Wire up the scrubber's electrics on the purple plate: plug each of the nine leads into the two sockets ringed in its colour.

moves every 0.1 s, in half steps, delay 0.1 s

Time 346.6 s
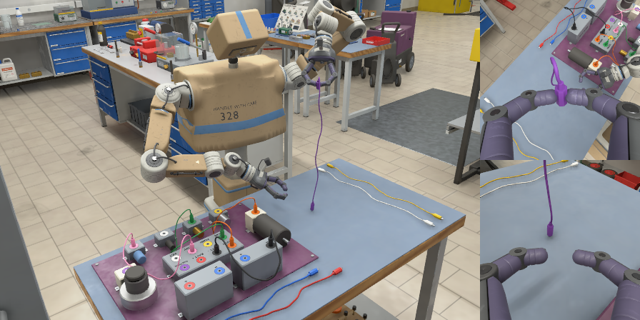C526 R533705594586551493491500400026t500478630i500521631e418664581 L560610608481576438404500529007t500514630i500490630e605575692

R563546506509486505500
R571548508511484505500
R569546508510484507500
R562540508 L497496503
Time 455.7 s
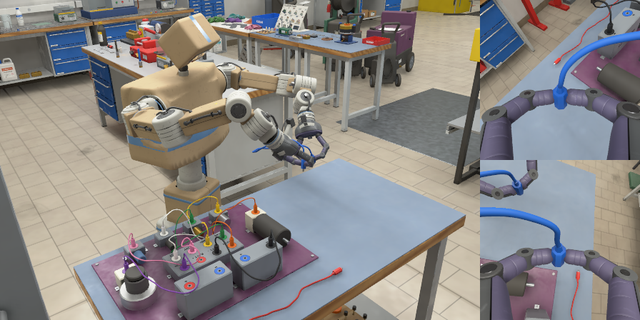C526 R540650543562572531563477426009t500485630i500511631e444610533 L551662572503561421404523514008t500513629i500488630e543630681

R486498492501500498500 L486496492501500498500 B500467446
B499461436
B498456429
B497454425
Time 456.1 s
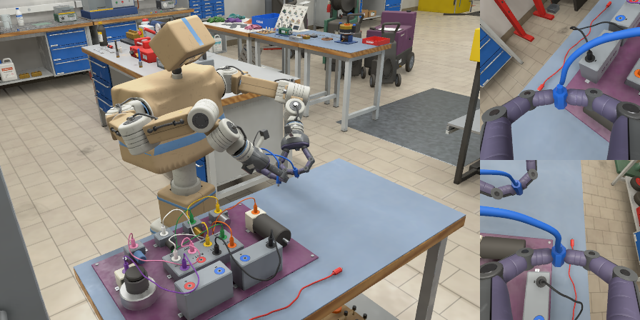C526 R516650518566571522552477418009t500485630i500511631e419611523 L531662546492561421407523527008t500513629i500488630e538630655

B498456427
B498461435
B499466445
Rt500513492i500479484 B499474459
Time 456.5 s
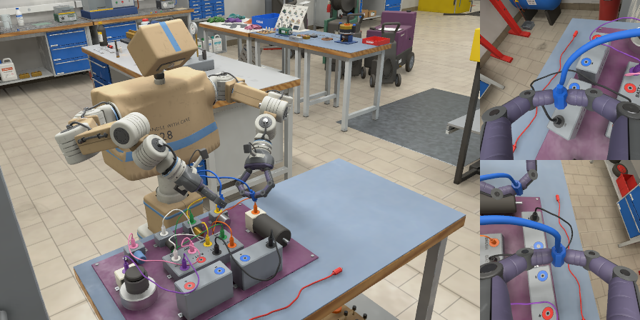C526 R475650490570571508534477409009t500485630i500511631e381611515 L495662515476561424414523546008t500513629i500488630e525630621

Rt500515491i500476481 B500484474
Rt500512493i500480485
Rt500514492i500478483
Rt500514491i500477482
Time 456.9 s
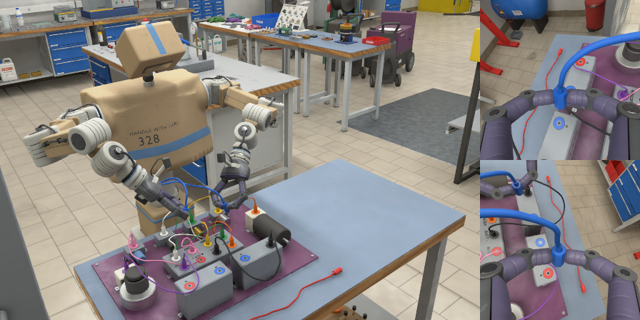C526 R457650482570571503527477406009t500485630i500511631e367611514 L479662504470561427418523552008t500513629i500488630e518630608

Rt500511493i500481486
hold
hold
R501498504
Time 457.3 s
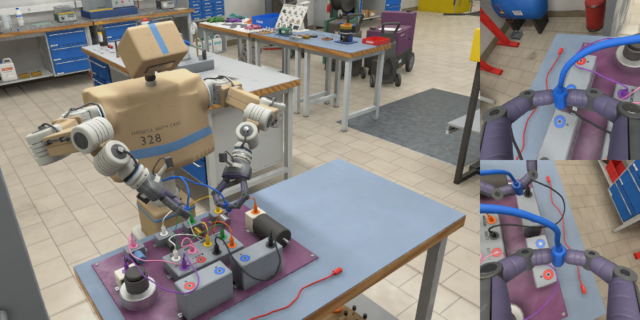C526 R458650482570571503527477407009t500485630i500511631e366611514 L480662505470561426418523552008t500513629i500488630e518630607

hold
hold
hold
hold
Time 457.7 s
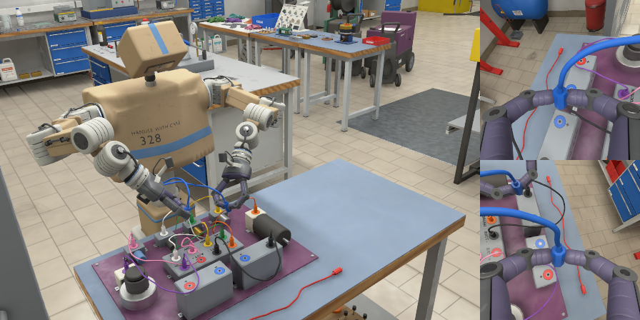C526 R458650482570571503527477407009t500485630i500511631e367611514 L480662505470561426418523552008t500513629i500488630e518630608

hold
hold
Lt500479485i500534466
hold
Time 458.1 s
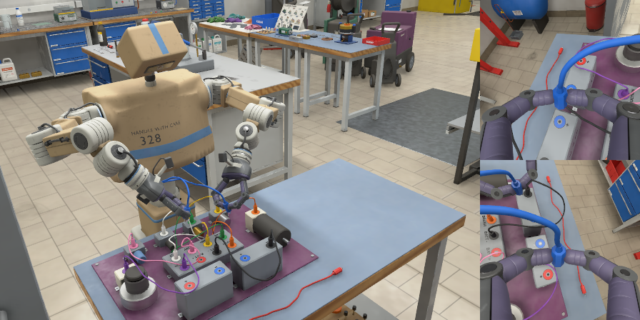C526 R458650482570571503527477407009t500485630i500511631e367611514 L480662505470561426418523552008t500513629i500488630e518630608

R507502506502500499500 L506504502501498498500
R518510509505500497500 L513512500501496496500
R536532511510500493500 L521530494505492497500
R554554514514500489500 L527546487506486500500
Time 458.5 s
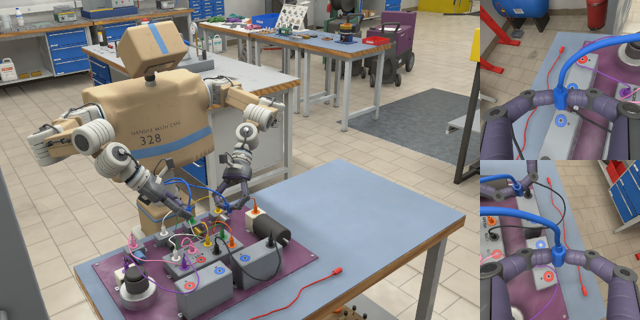C526 R459651482571571504527478406009t500485630i500511631e368611514 L481664504472562426418524551008t500513629i500489630e518630607

R554574514515500492500 L527558485505480504500
R546590514516502494500t500512493i500480485 L527562487504476507500
R539594516517504492500t500515491i500477482 L522556483497476516500
R541592518516504488500t500513492i500479484 L517550478493476525500
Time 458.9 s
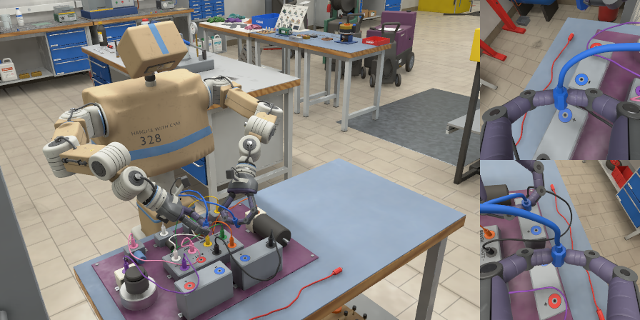C526 R470666484574566511526487404009t500485630i500511631e376621514 L487675501480564426411520542008t500513629i500489630e515635606

R533584522518502482500t500515491i500477482 L511546482487478530500
R521574527519500478500t500517489i500474478 L506540493483486530500
R507554527514498481500t500519487i500471475 L503532505485492523500
R498536522508498488500t500518488i500473477 L499522512490496514500
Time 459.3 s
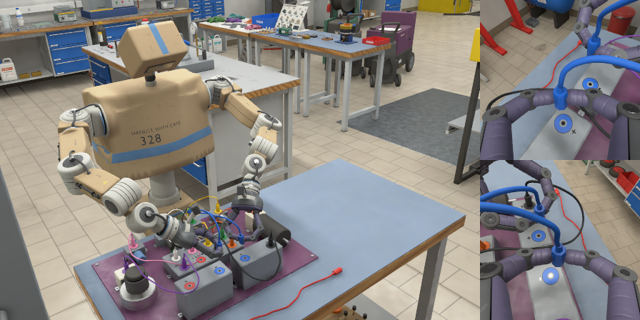C526 R477683488581556519524497403009t500485630i500511631e381635516 L490685497479555419404505528008t500513629i500489630e514647609

R494516515504498495500t500515490i500475480 L496512513
R495504511t500512493i500480485
Rt500511494i500481486
hold
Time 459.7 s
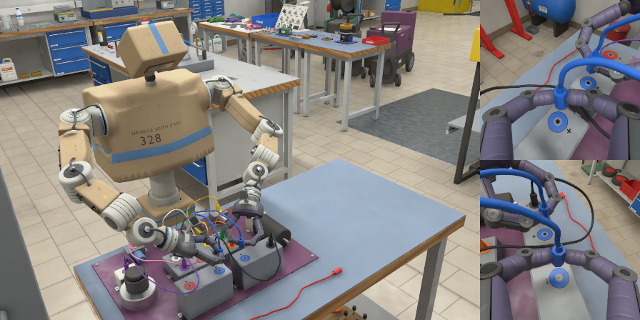C526 R477689491584550522525500403009t500485630i500511631e379641517 L489688498478550416403500526008t500513629i500489630e515653612

L499498504
R497502503 L502504507
R494510500 L505512510498500501500
R492522500498500499500 L509522511493500502500
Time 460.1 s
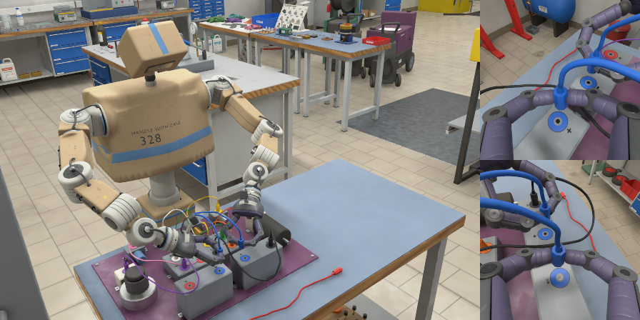C526 R477689490584550522525500403009t500485630i500511631e379641517 L489689498478550416403500526008t500513629i500489630e515653612

R492530500 L509530511491500504500
R493530502 L507532510
R495522503 L504524507496500501500
R496516505498500499500 L501516504
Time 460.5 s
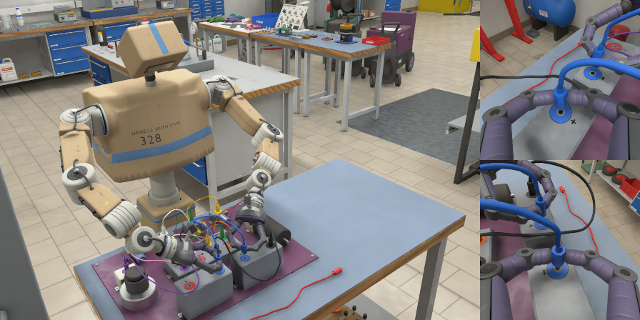C526 R475695489584550522526499403009t500485630i500511631e381643518 L491695500477546414403500526008t500513629i500489630e516658616

R498512506 L499512504
R496508505 L499508504
R498504506 L500506506
R498502506t500513492i500478484 L500506506
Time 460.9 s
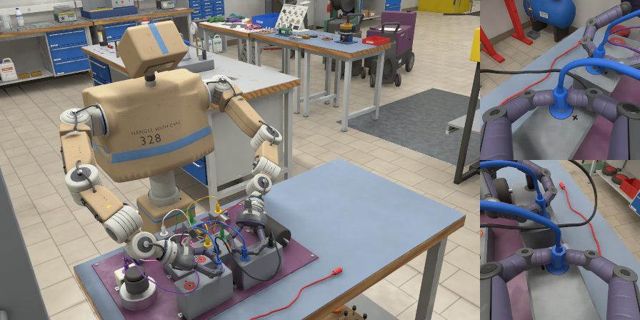C526 R475698489584550521526498403009t500485630i500511631e382644518 L491698499477544413403500526008t500513629i500489630e515660616

Rt500516490i500475480
Rt500518488i500472477
Rt500521486i500470473
Rt500523483i500467468
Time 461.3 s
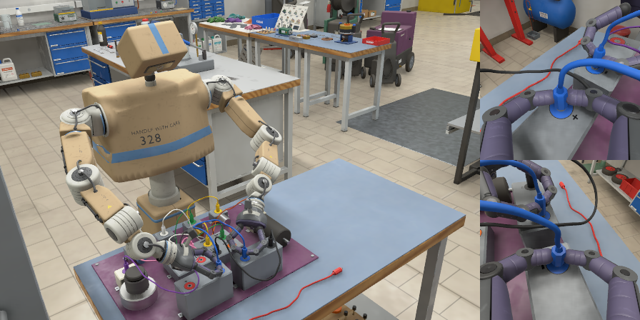C526 R475699489584550521526498403009t500485630i500511630e383645519 L491698499477544413403500526008t500513629i500489630e515660616

Rt500524482i500466467
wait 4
R498500506 L500506506
R498502506 L500508506
R498506506 L500512506
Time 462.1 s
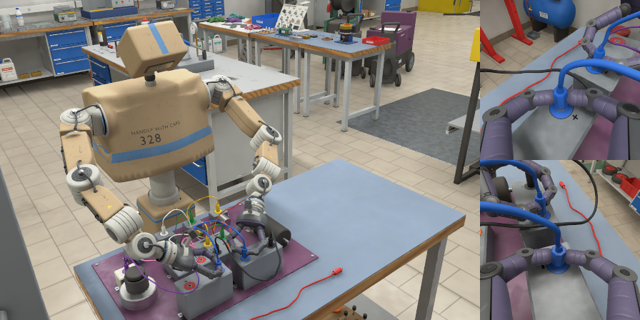C526 R475699489584550521526498403009t500486630i500511630e383645519 L491698499477544413403500526008t500513629i500489630e515660616

R498510506 L500516506
R498512506 L500518506t500479486
R498514506e505506504 L500520506
R498514506 L500524506
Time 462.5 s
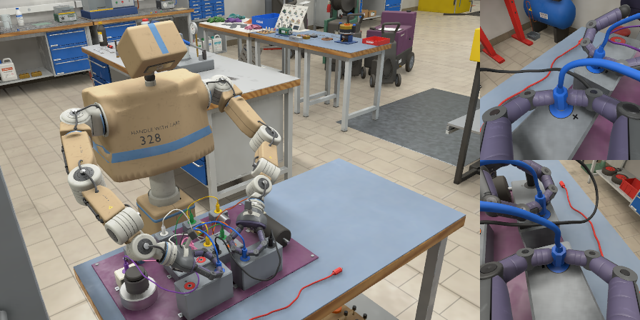C526 R475700489584550521526498403009t500486630i500511630e384645519 L491699499477544413403500526008t500513628i500489630e514661616

R496516505 L500526506
Lt500478484i500533471
Rt500524481i500466469
hold
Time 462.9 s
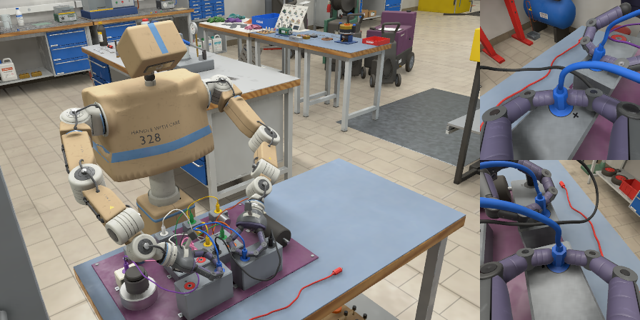C526 R475700489584550521526498403009t500486630i500511630e384645519 L491700499477544413403500526008t500513628i500489629e513661616

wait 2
R497512503t500513492i500479487 L500514506t500488493i500520488
R499508504t500499500i500499500 L501510504t500501500i500501500
R498504506500500500500t500498500i500501500 L499506504t500502500i500499500
R496498505t500496500i500504500 L499502504500502500500t500504500i500497500
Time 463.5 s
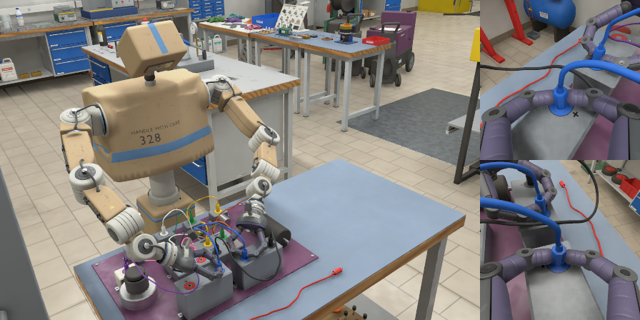C526 R475700489584550521526498403009t500485630i500511631e384645519 L491700500477544413403500526009t500514628i500489630e514661616

R489480503497500503500t500491501i500510500 L500486506501502498500t500507500i500491500
R479464502496500513500t500492501 L502474515507504498500t500508501i500490500
R461442499493500525500t500496500i500506500 L505460526516506494500t500505501i500493500
R447424495489500536500t500501500 L511450534525506493500t500501501i500498501
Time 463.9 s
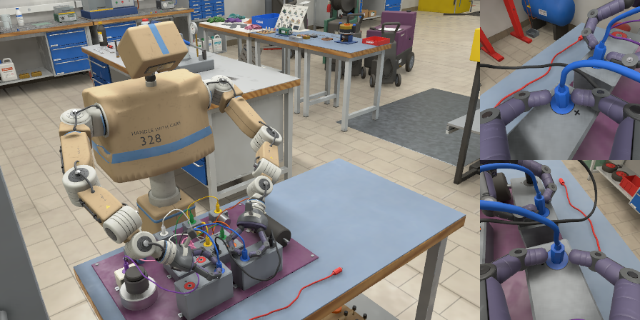C526 R474698489582554520526498403025t500477631i500519631e380643517 L492699500476547415404500527023t500521629i500481630e515660616

R438414492489498545500 L512442539529508492500t500498501
R436410490488498547500t500502500 L513440541534508491500
R437410488486496542500 L515442542534510491500t500499500e496422465
R434410485479490536500e532394520 L515438542534510491500
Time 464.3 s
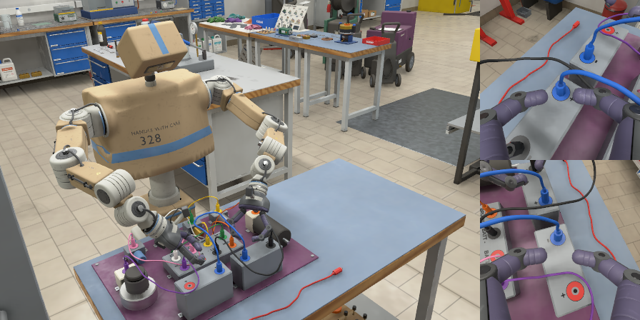C526 R462683486564575516527497404026t500478631i500521631e378626514 L494690507475563426405500532026t500522630i500479631e520648614

R429422471471478521500e504414514 L510440543534510491500
R427438458463466506500 L510438543532510491500
R422454448458458500500 L513436539521516494500
R421472450457456504500 L519436535504520499500
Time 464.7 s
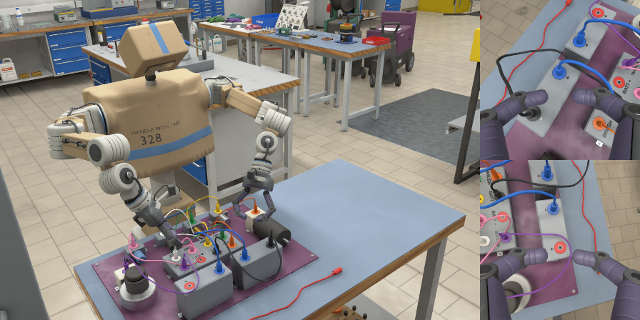C526 R448668478551586507541483410026t500478630i500521631e376608516 L497678516475579444408498538026t500521630i500479631e518631608

R420484452455456510500 L534432533489524503500
R424498455456456514500 L544430534477524506500e550478544
R425512457458456521500 L553438540475518507500e560486557
R426524460461456528500 L559450548479512506500e557492561
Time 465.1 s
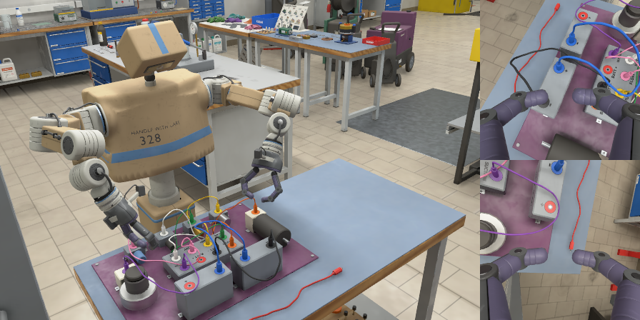C526 R432665466546589495567462436026t500478630i500521631e367603516 L503665522466576444415500552026t500521630i500479631e524624612

R425536464463454533500 L564470558488508507500e551494561
R430544469467456536500 L562496566496504507500e541504560
R432538470470456533500 L559504569500500508500e537508559
R439532474475458528500e502516494 L547514566502500507500e529506550
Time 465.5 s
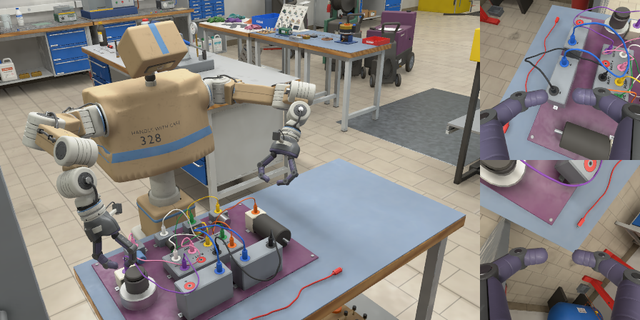C526 R416672457530594484590466471026t500478630i500521631e364602516 L516658532460568439418502557026t500521630i500479631e535623626

R453522482484468520500e502520494 L533516551e520502537
R469514491490478512500 L520510533e510500524
R484504497 L508504517e505498506
R493500502498498501500
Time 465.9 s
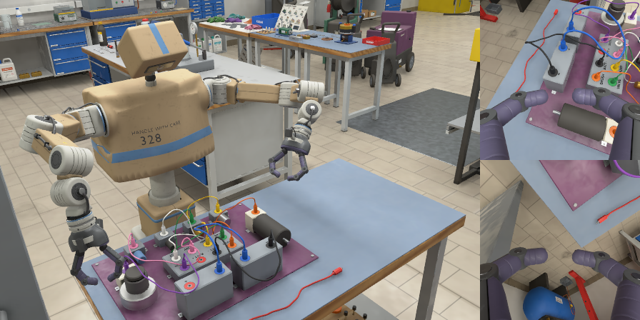C526 R406677453521595478598478497026t500478630i500521631e362604515 L524661542458567440418499557026t500521630i500479631e540625636

hold
hold
R501496504
hold
hold
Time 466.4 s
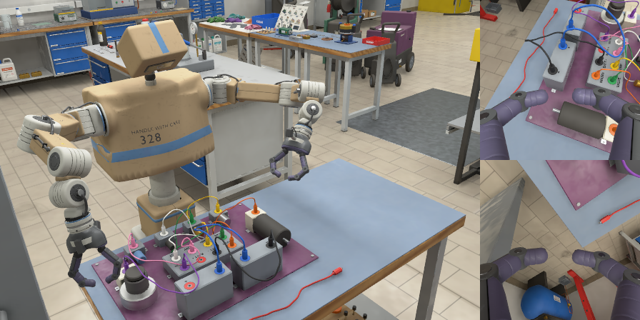C526 R406678452520595477598479499026t500478630i500521631e361604515 L524661543457568440418499557026t500521630i500479631e540624637

L497496503
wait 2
L498498501
hold
B499501503
B497504513
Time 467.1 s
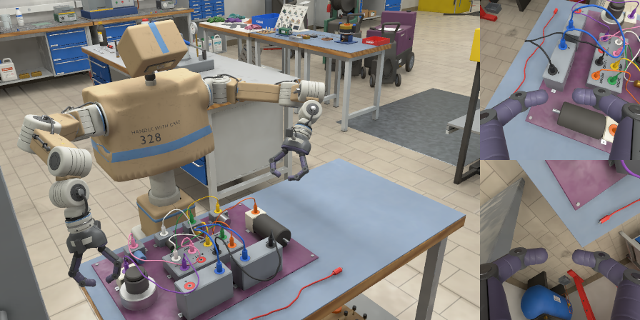C526 R406678452520595477598479499026t500478630i500521631e361604515 L524661543457568440418499557026t500521630i500479631e540624636

B494509528
B492513543
B489517556
L500498506 B486520567
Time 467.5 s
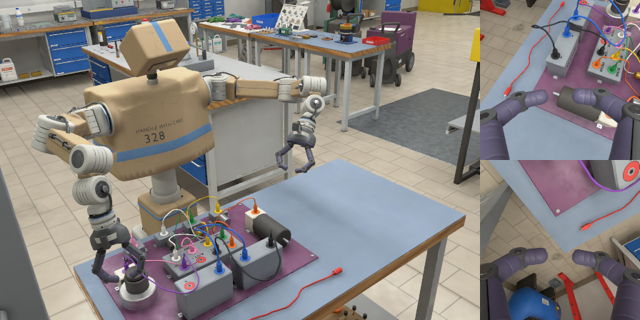C526 R424678457523595479597478508026t500478630i500521631e370604515 L533661557463568436413499549026t500521630i500479631e541624649

B484522573
B484523576
B484523576
B484522574
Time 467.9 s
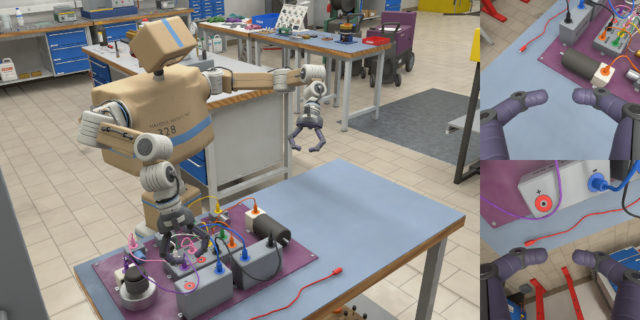C526 R463678473526595484594479528026t500478630i500521631e397604519 L549661595477568430405499530026t500521630i500479631e538624684

B486520566
B488517557
B491513544
B493509531
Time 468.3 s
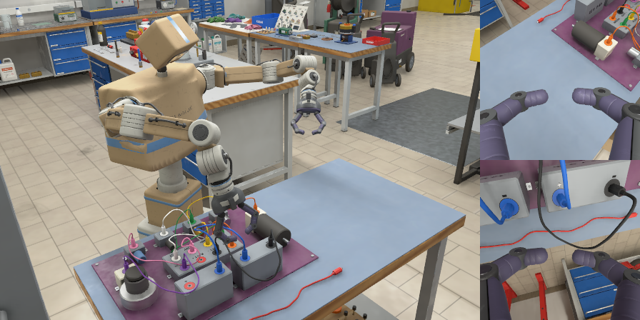C526 R493677495529595489587479544026t500478630i500521631e422604528 L556661629490567427401499512026t500521630i500479631e528624717

R494500498500500500500 B497505516
R496498499 B501502511
B506501517
B511501532
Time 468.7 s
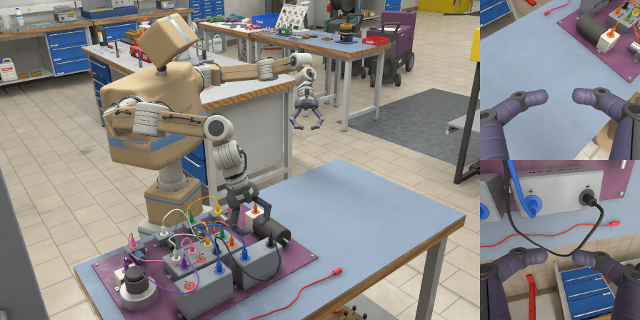C526 R502677501529595490585479549026t500478630i500521631e431604532 L557661638494568427400499507026t500521630i500479631e524624727

B516502547
B520503560
B522504569
B524504573
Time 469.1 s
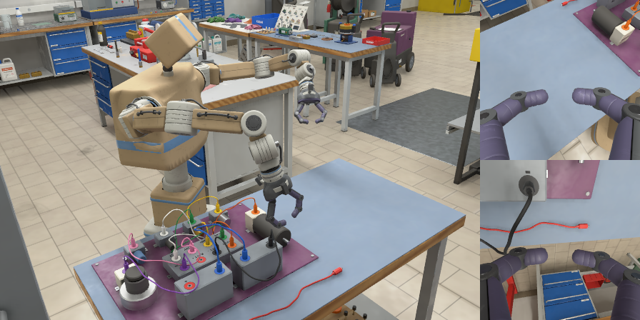C526 R530678512530595495577479560026t500478630i500521631e452604533 L565661656504568427400499493026t500521630i500479631e520624738

B525504578
B524504575
B523504572
B521503563
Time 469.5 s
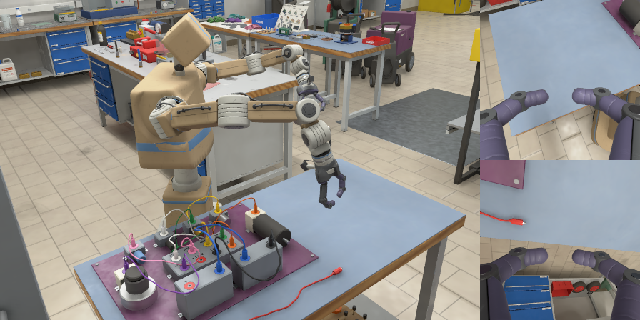C526 R568678538530595501563479575026t500478630i500521631e487604541 L572661686520568429404499472026t500521630i500479631e510624756

B517503551
B512502537
B507501523
hold
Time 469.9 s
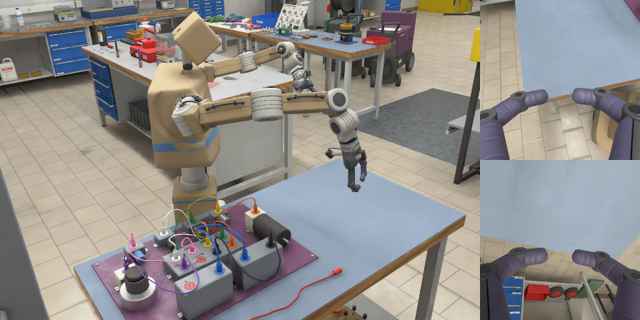C526 R589677558530595505552479583026t500478630i500521631e511604551 L572661705529568432409499459026t500521630i500479631e501624768

hold
hold
hold
R498500501
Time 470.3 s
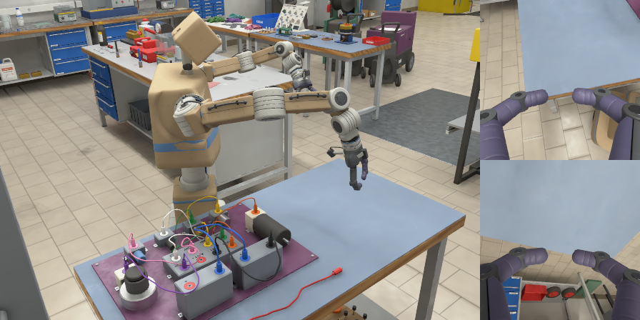C526 R590677559530595506551479583026t500478630i500521631e513604552 L572661706530568433409499458026t500521630i500479631e500624769

hold
hold
hold
R491504489500492500500 L493502508498500499500
